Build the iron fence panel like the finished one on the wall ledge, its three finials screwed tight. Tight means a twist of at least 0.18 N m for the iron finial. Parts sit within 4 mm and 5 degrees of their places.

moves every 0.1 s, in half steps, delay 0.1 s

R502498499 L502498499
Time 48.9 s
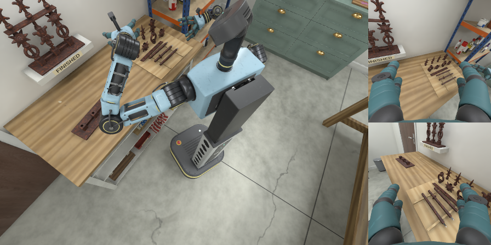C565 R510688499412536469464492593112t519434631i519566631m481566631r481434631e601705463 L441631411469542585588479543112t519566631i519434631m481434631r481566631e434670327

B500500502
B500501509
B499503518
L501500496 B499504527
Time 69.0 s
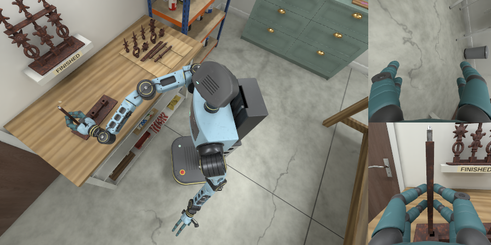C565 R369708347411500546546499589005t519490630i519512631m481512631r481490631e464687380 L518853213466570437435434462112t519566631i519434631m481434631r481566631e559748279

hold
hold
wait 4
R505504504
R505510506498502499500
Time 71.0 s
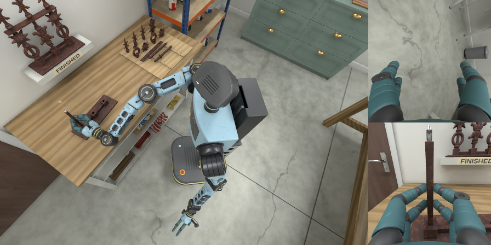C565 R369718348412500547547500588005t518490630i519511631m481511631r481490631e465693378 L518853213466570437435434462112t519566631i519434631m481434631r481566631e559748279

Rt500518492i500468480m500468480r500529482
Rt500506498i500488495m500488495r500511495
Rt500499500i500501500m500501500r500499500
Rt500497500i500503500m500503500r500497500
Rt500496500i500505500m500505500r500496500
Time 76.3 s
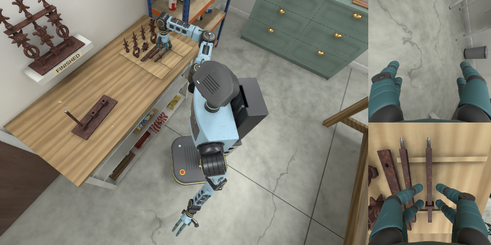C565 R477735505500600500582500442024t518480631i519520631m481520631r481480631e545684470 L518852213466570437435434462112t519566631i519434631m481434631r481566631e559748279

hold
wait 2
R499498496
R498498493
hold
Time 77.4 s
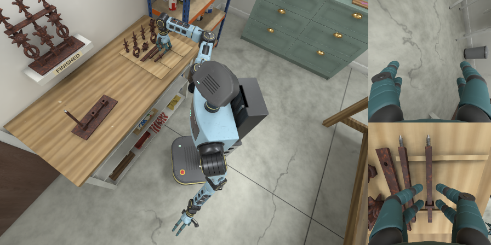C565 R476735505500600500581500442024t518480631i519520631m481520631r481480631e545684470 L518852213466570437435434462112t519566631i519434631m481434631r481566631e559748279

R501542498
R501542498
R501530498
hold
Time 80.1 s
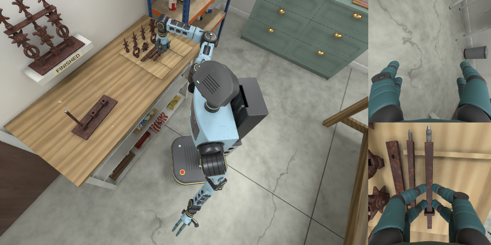C565 R471732501493599512587512452005t518489630i519510631m481505629r481493629e547684469 L518852213466570437435434462112t519566631i519434631m481434631r481566631e559748279

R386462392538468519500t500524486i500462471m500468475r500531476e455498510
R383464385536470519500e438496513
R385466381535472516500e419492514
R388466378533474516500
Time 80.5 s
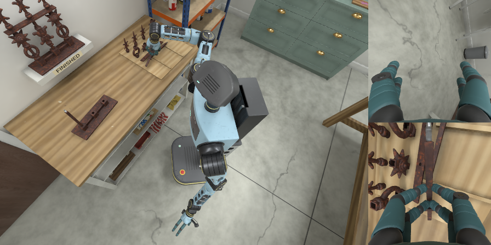C565 R453727485480593531592529472005t518489630i519510631m481505629r481493629e538683471 L518852213466570437435434462112t519566631i519434631m481434631r481566631e559748279

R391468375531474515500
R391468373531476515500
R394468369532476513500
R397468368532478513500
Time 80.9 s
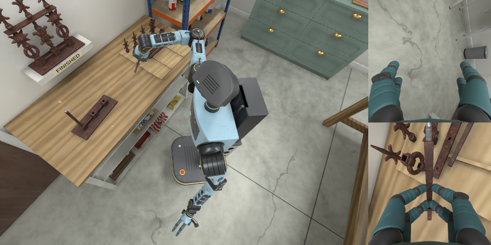C565 R435722467468584543592539491005t518489630i519510631m481505629r481493629e520682472 L518852213466570437435434462112t519566631i519434631m481434631r481566631e559748279

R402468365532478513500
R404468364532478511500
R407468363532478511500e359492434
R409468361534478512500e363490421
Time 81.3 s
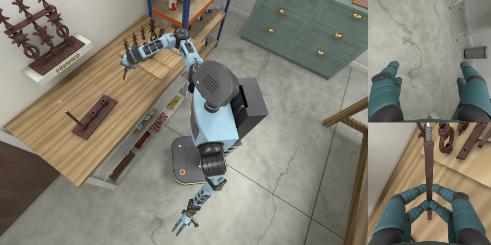C565 R419717446458574553589544509005t518489630i519510631m481505629r481493629e497681465 L518852213466570437435434462112t519566631i519434631m481434631r481566631e559748279

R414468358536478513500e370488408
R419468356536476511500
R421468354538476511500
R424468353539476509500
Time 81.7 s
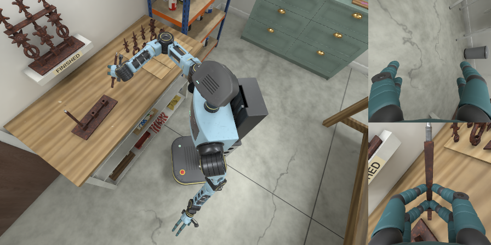C565 R404712425448560560585545528005t518489630i519510631m481505629r481493629e477679450 L518852213466570437435434462112t519566631i519434631m481434631r481566631e559748279

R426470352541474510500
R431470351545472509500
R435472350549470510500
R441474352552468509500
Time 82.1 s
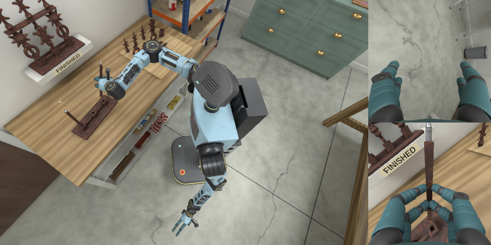C565 R392708402437543565578540549005t518489630i519510631m481505629r481493629e464678429 L518853213466570437435434462112t519566631i519434631m481434631r481566631e559748279

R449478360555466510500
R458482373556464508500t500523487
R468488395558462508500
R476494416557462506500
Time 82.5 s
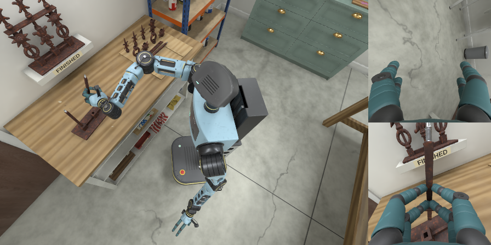C565 R383704379424521562565525571005t518489630i519510631m481505629r481493629e460677410 L518853213466570437435434462112t519566631i519434631m481434631r481566631e559748279

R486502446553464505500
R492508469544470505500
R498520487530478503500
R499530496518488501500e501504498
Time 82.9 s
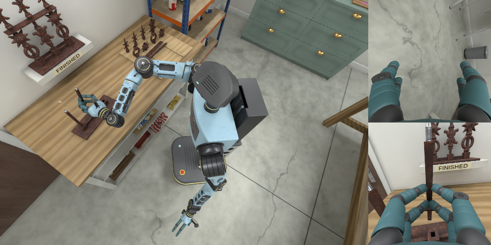C565 R380704370414503550550505586005t518489630i519510631m481505629r481493629e459677407 L518853213466570437435434462112t519566631i519434631m481434631r481566631e559748279

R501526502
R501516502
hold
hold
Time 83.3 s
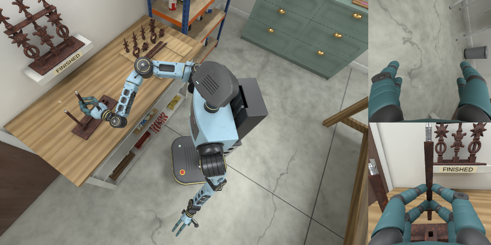C565 R380708369412500547547500588005t518489630i519510631m481505629r481493629e459678407 L518853213466570437435434462112t519566631i519434631m481434631r481566631e559748279

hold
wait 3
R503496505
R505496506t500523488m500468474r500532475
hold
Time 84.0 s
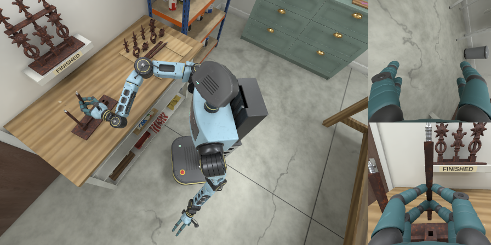C565 R380708370412500547547500588005t518489630i519510631m481505629r481493629e459678407 L518853213466570437435434462112t519566631i519434631m481434631r481566631e559748279

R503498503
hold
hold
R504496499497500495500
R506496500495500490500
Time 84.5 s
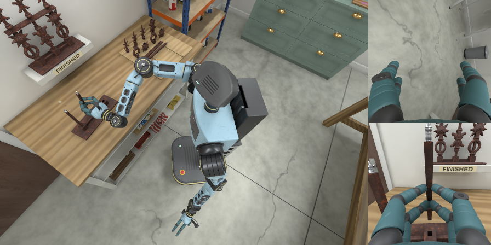C565 R380708370412501547547500588005t518489630i519510631m481505629r481493629e459678407 L518853213466570437435434462112t519566631i519434631m481434631r481566631e559748279

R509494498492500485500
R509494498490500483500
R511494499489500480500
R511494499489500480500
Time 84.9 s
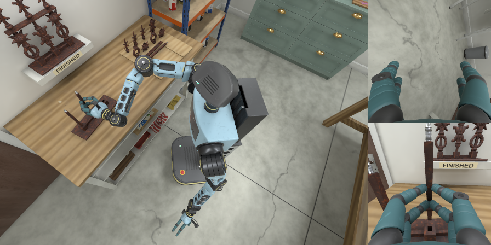C565 R381708369412511547547500588005t518489630i519510631m481505629r481493629e460676409 L518853213466570437435434462112t519566631i519434631m481434631r481566631e559748279

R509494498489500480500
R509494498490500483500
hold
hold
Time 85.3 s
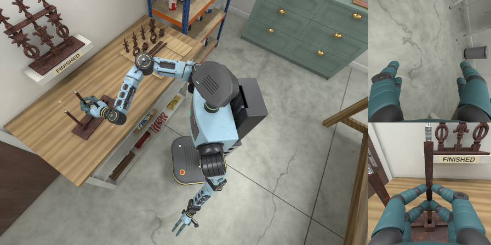C565 R382708369414522546547500588005t518489630i519510631m481505629r481493629e460675411 L518853213466570437435434462112t519566631i519434631m481434631r481566631e559748279

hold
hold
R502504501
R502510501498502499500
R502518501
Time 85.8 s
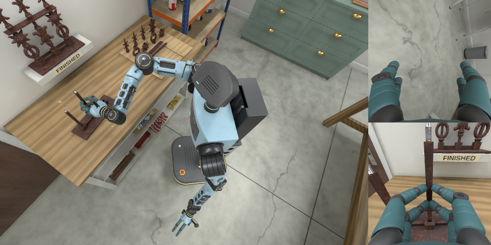C565 R382708369414523546547500588005t518489630i519510631m481505629r481493629e460675411 L518853213466570437435434462112t519566631i519434631m481434631r481566631e559748279

R502522501
R502530501
R504536501
R502538501500500500500t500522489m500467473
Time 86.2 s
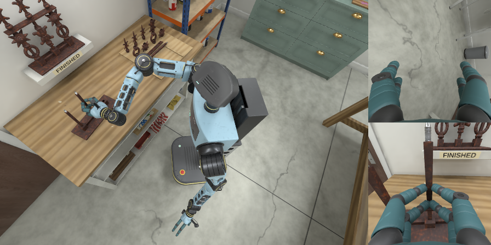C565 R382712369415524547548500588005t518489630i519510631m481505629r481494629e460677410 L518853213466570437435434462112t519566631i519434631m481434631r481566631e559748279

R502536501
R504526501
hold
hold
